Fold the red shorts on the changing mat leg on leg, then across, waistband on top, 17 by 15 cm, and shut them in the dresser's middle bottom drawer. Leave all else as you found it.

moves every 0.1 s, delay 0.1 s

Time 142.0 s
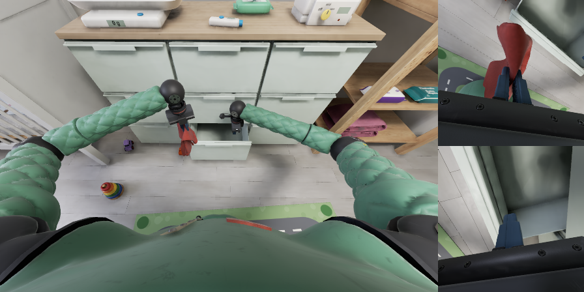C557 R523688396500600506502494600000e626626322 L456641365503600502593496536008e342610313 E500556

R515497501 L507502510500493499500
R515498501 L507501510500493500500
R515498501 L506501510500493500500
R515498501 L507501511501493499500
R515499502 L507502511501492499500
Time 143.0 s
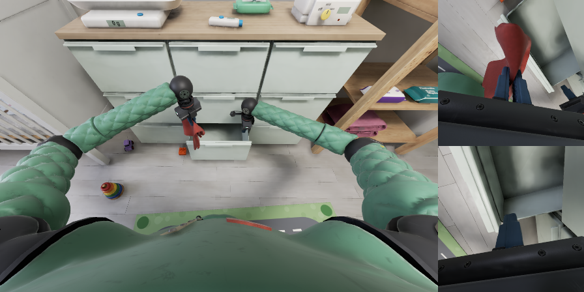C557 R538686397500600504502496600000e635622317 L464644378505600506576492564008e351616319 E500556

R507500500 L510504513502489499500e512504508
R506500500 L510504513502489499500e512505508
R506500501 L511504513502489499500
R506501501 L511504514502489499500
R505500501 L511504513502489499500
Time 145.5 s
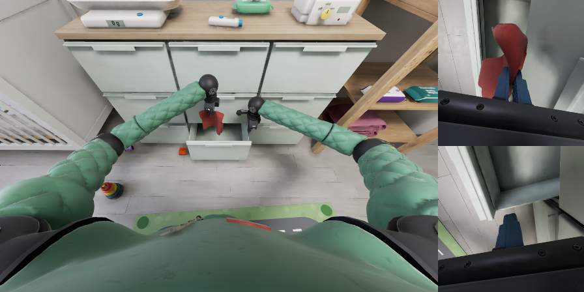C557 R546686399500600504502496600000e640619314 L487653405503598521515479597008e380629331 E500556

R499500500 L499501501
hold
hold
hold
hold
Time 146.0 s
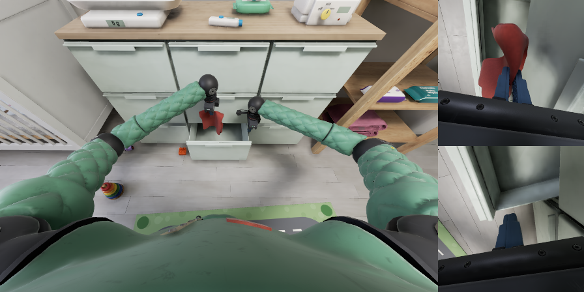C557 R546686399500600504502496600000e640619314 L487653406503598521515479597008e380629331 E500556

hold
hold
hold
hold
hold
hold
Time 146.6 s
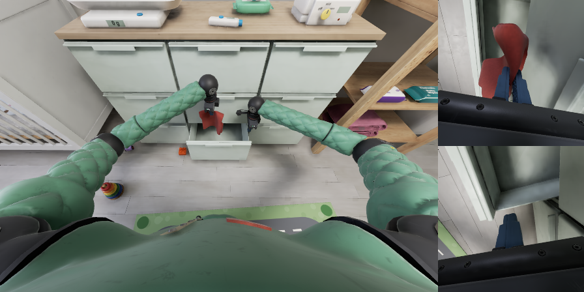C557 R546686399500600504502496600000e640619314 L487653406503598521515479597008e380629331 E500556

hold
hold
hold
hold
hold
L500500498499504500500
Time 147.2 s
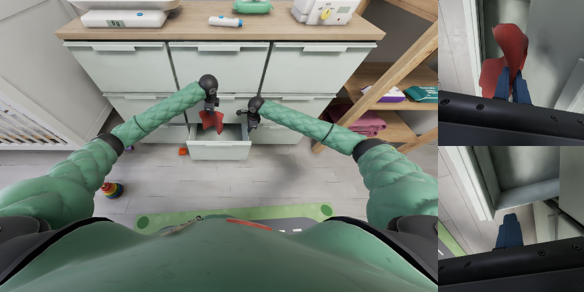C557 R546686399500600504502496600000e640619314 L487653406503598521515479597008e380629331 E500556

L500500496498508500500
L499500494498509501500
L499499494498509501500
L499499495498510501500
L499499495498511501500
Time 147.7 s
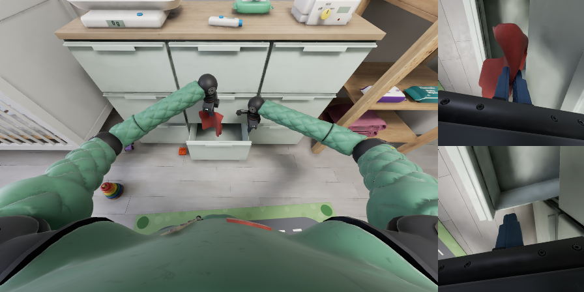C557 R546686399500600504502496600000e640619314 L487653403505598517530483594008e379627331 E500556

L499500494498511501500
L500500494497511501500
L500500495497511501500
L500499495498512501500e498492505
Re499498503 L499499495498512501500
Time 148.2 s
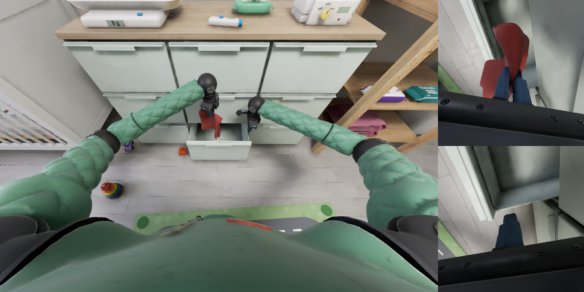C557 R546686399500600504502496600000e640619314 L487653401505599511550488586008e378625332 E500556

L499499494497512501500
L499500495497513501500
L500500495497514501500
L500500495497514501500
L500500496498514501500
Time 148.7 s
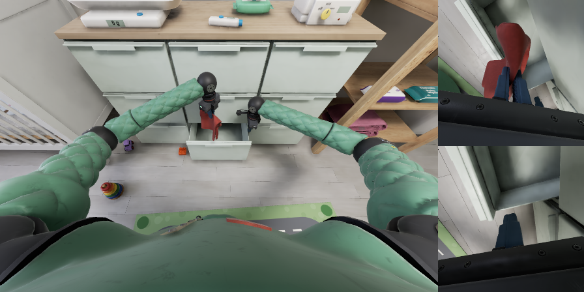C557 R546686399500600504502496600000e640618314 L486652398505600506567492573008e376621334 E500556

L499500497499515501500
L499499497499516501500
L500500497500516501500
L500500497500517501500
L499500497500517501500e499489506
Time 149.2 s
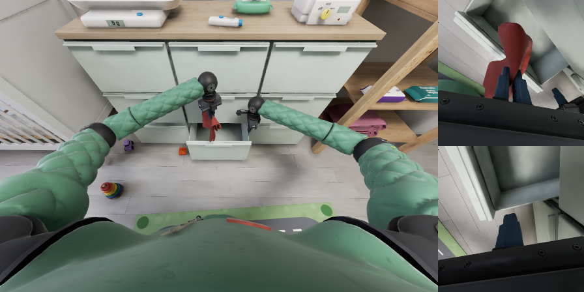C557 R546686399500600504502496600000e640618314 L487652396504600502587496548008e376618336 E500556

L499500497500518501500
L499500497499518501500
L500500497499518501500
L500500498500517501500
L500500498500517501500
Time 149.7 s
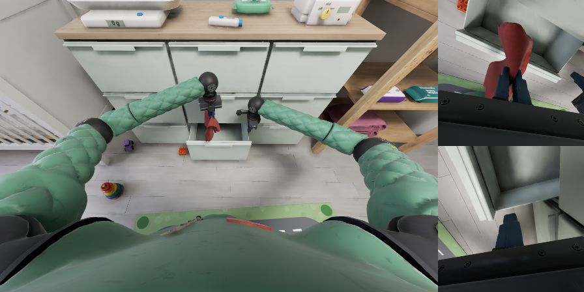C557 R546686399500600504502496600000e640619314 L487652395502600500599498517008e374614338 E500556

L499500499500518501500
L499500499500518501500
L499500499500518501500
L500500500500518500500
L500500500500517500500
